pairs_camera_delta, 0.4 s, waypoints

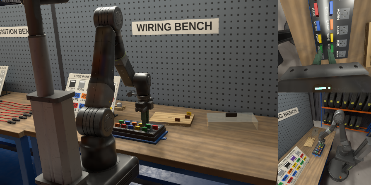R 33 154 1513, 6 96 27, 47 -27 84, 20. Base. Camera 659, -6 -96 -27

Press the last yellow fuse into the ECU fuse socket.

position x=+105 y=-39 z=+98 rotation rx=-0.1 ry=-4.2 rz=-1.1 | base forward=+0 left=+0 turn_left=+0.0
